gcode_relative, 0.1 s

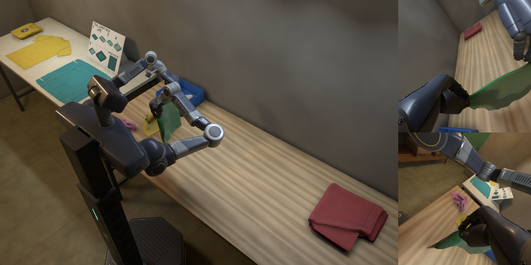R 361 83 1103, 1 0 -100, -14 99 0, 0, tips 16 44 124, 24 56 127, 5 41 122, -13 47 122, -28 49 110. L 547 159 1103, 0 0 -100, -38 93 0, 0, tips 14 -41 125, 20 -52 126, 4 -52 125, -12 -47 122, -28 -49 109. Base. Camera -456 -1073 2305, 50 52 -69, 68 -73 -6

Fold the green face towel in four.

T1 G91 G1 X-0.4 Y0.1 Z0.3 A0.0 B0.0 C-1.8 S0.0
T2 G91 G1 X0.0 Y0.0 Z0.0 A0.0 B0.0 C0.0 S0.5
